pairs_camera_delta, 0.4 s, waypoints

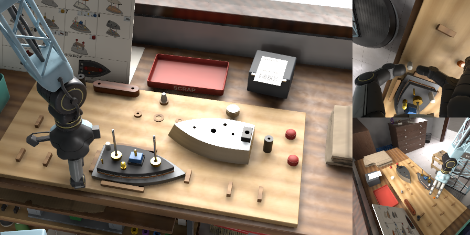R -240 136 1360, 2 71 71, -14 -70 70, 23, tips 0 -24 158, 30 124 157, 0 22 161, -30 125 156. Base. Camera 1088, -2 -71 -71

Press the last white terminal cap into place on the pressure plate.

position x=+0 y=+0 z=-1 rotation rx=+0.0 ry=+0.4 rz=+0.4 grip=-15 thumb thumb_x=+0 thumb_y=+6 thumb_z=+0 index index_x=+0 index_y=+0 index_z=+0 middle middle_x=+0 middle_y=-10 middle_z=+0 ring ring_x=+0 ring_y=+0 ring_z=+0 | base forward=+0 left=+0 turn_left=+0.0
